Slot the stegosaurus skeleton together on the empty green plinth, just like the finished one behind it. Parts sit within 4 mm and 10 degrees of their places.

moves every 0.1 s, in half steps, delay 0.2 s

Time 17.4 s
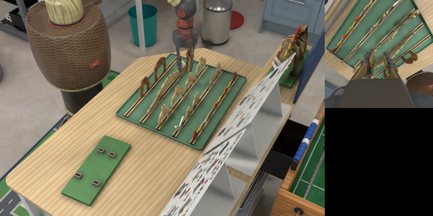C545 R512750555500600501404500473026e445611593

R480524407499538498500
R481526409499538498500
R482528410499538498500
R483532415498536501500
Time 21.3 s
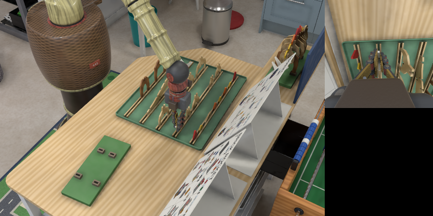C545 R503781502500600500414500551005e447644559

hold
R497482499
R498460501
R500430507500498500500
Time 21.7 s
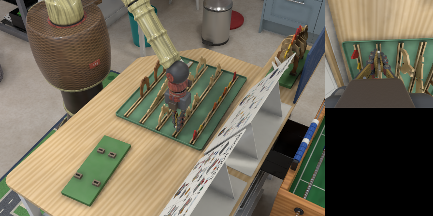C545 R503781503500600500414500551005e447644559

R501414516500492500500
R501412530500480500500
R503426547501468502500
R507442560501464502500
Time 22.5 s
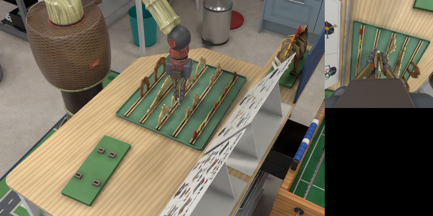C545 R505753518500600499402500521005e443622572

R510486583503462501500
R508492586501462502500
R511496587500462500500
R512502589502462499500
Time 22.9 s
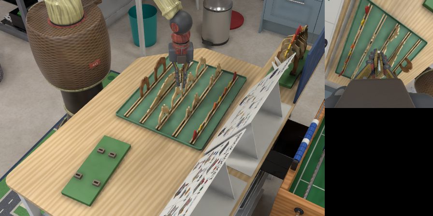C545 R508749535500600500400500493005e442614582

R509506588503464501500
R509510588503464501500
R509512588502462499500
R510516585500462500500
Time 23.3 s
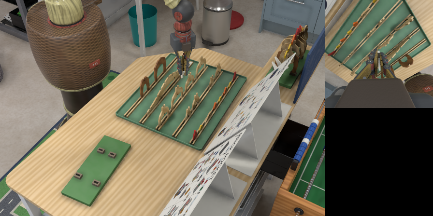C545 R510750554500600500406500466005e444610592

R507522585500462500500
R509524581502462499500
R510526578502462499500
R507532575502464499500
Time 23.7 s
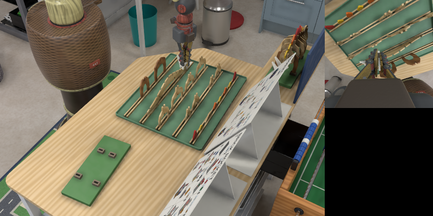C545 R513754573500600499420499441005e446609601

R507536570502464499500
R505538560502464499500
R504538548502468499500
R501540533502480499500
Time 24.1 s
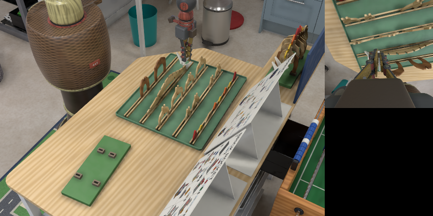C545 R515761589500600500439500421005e450612608

R501536519
R498522508500500500500
hold
hold
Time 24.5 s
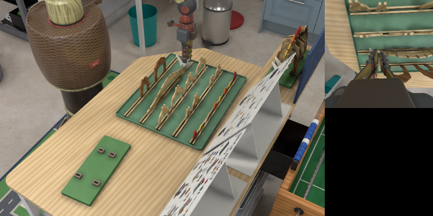C545 R516768595500600500449500414005e455616611

hold
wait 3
R497502499
R497506499
R497510499
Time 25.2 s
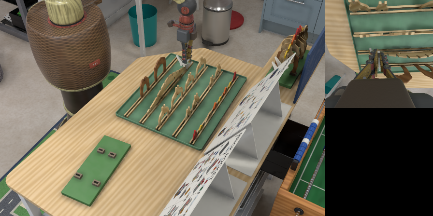C545 R516769595500600500449500414005e455617611

R496512501
R496510501
R497510499
R498510501
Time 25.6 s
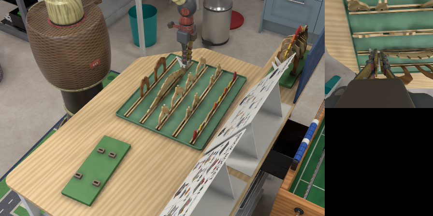C545 R516770595500600500449500414005e456618611

R497512502
R496512501
R496514501
R496514501
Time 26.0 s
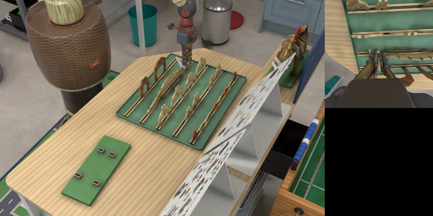C545 R516772595500600500449500414005e457619610

R496516501
R497516499
R497514499
R497516499
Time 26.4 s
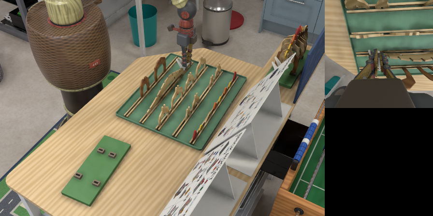C545 R516774595500600500449500414005e458620610

R496514501
R497512502
hold
hold
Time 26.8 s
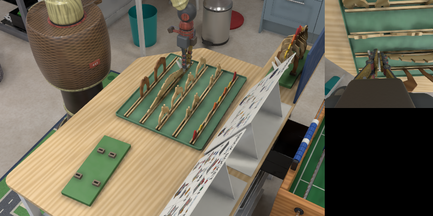C545 R516776595500600500449500414005e459622610

R497504499
R497502499500500500510
hold
hold
hold
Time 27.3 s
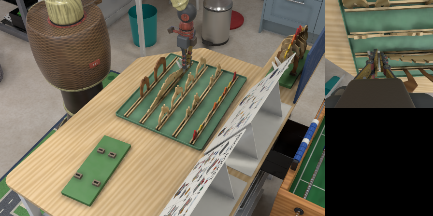C545 R516777595499600500449500414005e459622610

hold
hold
hold
hold
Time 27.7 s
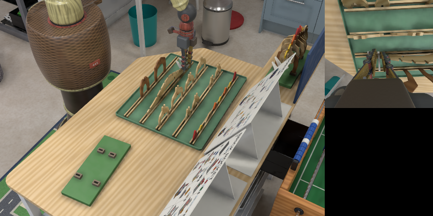C545 R516777595499600500449500414016e459622610

hold
R498482501
R498460501
R501436497501496497500
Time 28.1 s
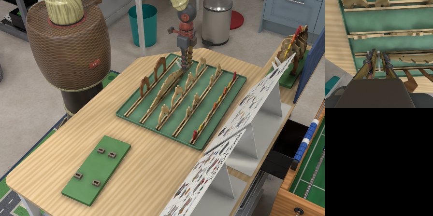C545 R516777595499600500449500414016e459622610

R502426496502490499500
R507436493500478500500
R514456488500468500510
R516472484500464500500
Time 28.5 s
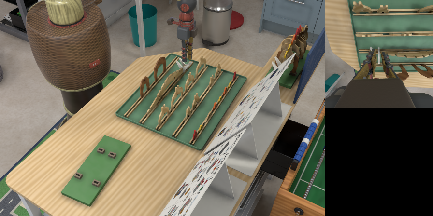C545 R517763594501600500454501411016e453614611

R519476482500464500500
R519482482500462500500
R520486484500462500500
R522490483500462500500
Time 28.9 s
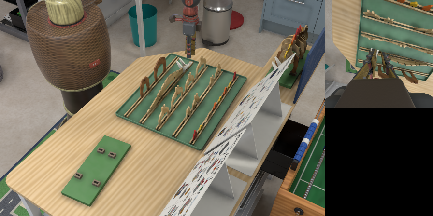C545 R521756591500600500479500402017e452611610

R524490481500464500500
R524494479500464500500
R523498480499462498500
R524502479499462498500
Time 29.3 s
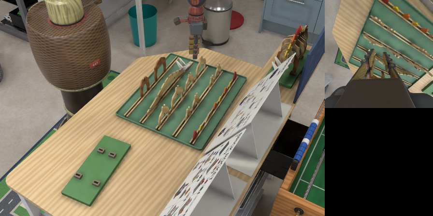C545 R526754587500600500507500400026e453613609

R525502480500464500500
R525504480500464500500
R524508479499462498500
R523510480499462498500
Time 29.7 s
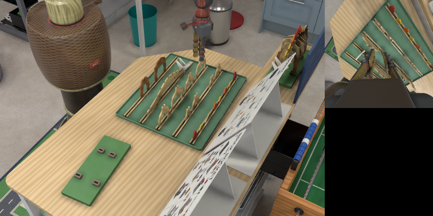C545 R532754583500600500534500406026e456616606

R523512480499464498500
R524514481501464497500
R522518483502462499500
R522520483500462500500
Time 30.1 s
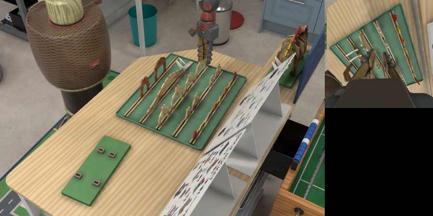C545 R538757578500600500559500419026e460621604

R518524483499464498500
R514528485499466498500
R512530489499468498500
R509532492499480498500
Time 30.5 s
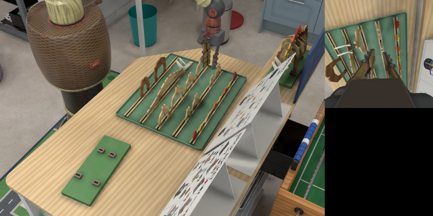C545 R543761575500600500579500438026e464627602

R504532495501492497500
R501520497
R497508499500500500500
hold
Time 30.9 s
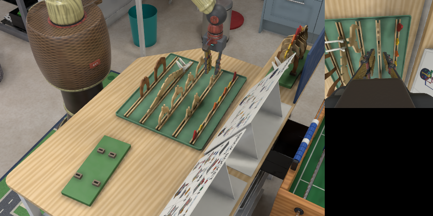C545 R545768573501600500586500449026e467633600

hold
hold
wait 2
R499508498
R499518498499500498500
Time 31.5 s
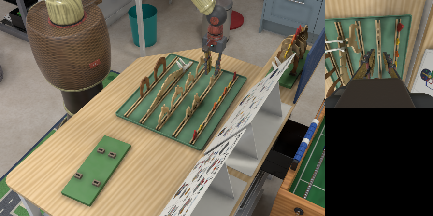C545 R545768573500600500586500449026e467634600

R497530499
R497534499
R497530499
R497522499
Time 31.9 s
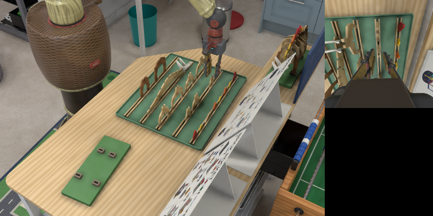C545 R545773573501600500586499449026e468636599

hold
hold
R498500501500500500474
hold
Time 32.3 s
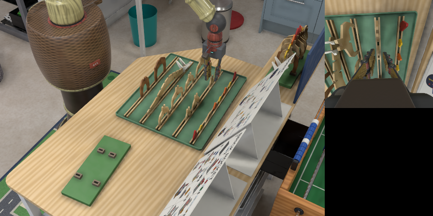C545 R545776573501600500586499449026e470639599

hold
hold
hold
hold
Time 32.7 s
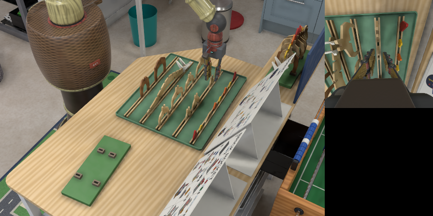C545 R545777573501600500586499449026e470639599

hold
hold
hold
hold
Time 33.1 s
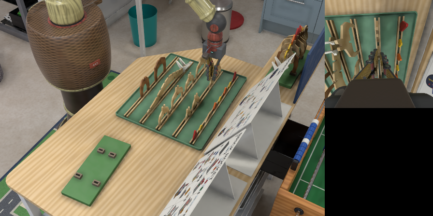C545 R545777573501600500586499449006e470639599

hold
hold
R497482499
R497462499
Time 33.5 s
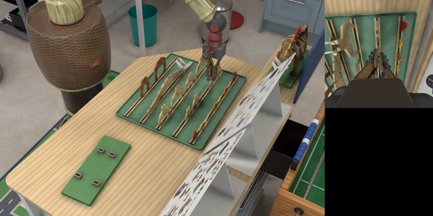C545 R545777573501600500586499449005e470639599

R494442502500508500500
R487436506500516500500
R481442508500524500500
R477456509500532500500
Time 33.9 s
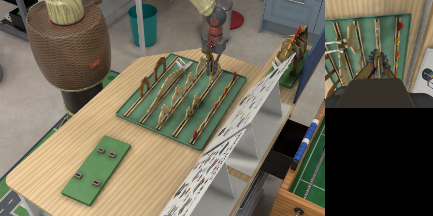C545 R545768573501600500584499445005e467634600

R473468511501536502500
R472474512501538502500
R469478514500538500500
R466482514500536500500
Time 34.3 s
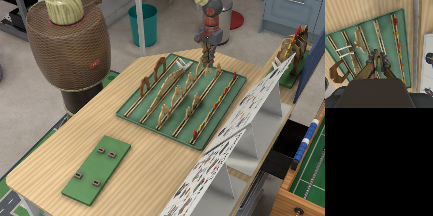C545 R540758575501600500569499427005e462625602

R466482514500536500500
R466486514501536502500
R465490516501536502500
R464494518500536500500
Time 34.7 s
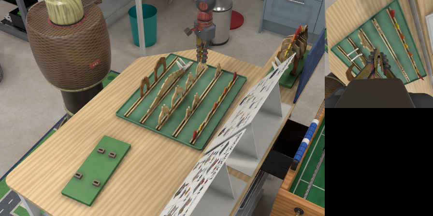C545 R534754578501600499546499411005e458619604

R462494516500536500500
R462496516500536500500
R464500515501538502500
R464502515501536502500
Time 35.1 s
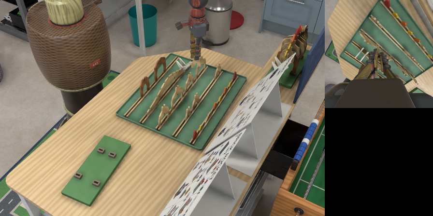C545 R526753581501600499520499402005e453613606

R464504515500536500500
R465506516500536500500
R465510516500536500500
R467512515500536500500
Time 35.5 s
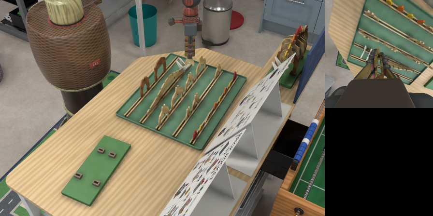C545 R519753584501600499493499400005e449610607

R467516513502536499500
R469518511502536499500
R473524511500536500500
R480528509500532500500
